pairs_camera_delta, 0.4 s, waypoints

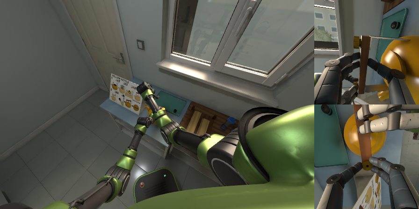R -54 -19 926, 1 62 79, -53 67 -52, 15, tips 0 -17 145, 12 15 146, -12 15 147. L 16 43 920, 51 -59 62, -7 70 72, 11, tips 0 8 141, 12 -20 146, -12 -20 146. Base. Head -18 52. Camera 926, 0 -61 -79

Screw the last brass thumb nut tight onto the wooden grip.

R: position x=+0 y=-1 z=+0 rotation rx=+0.4 ry=+13.7 rz=+17.3 grip=-1 thumb thumb_x=+0 thumb_y=+0 thumb_z=+0 index index_x=+0 index_y=+0 index_z=+0 middle middle_x=+0 middle_y=+0 middle_z=+0 | L: position x=-1 y=+8 z=+7 rotation rx=-1.3 ry=-0.4 rz=+0.4 grip=-11 thumb thumb_x=+0 thumb_y=-15 thumb_z=-9 index index_x=+0 index_y=+22 index_z=-8 middle middle_x=+0 middle_y=+24 middle_z=-10 | base forward=+0 left=+0 turn_left=+0.0
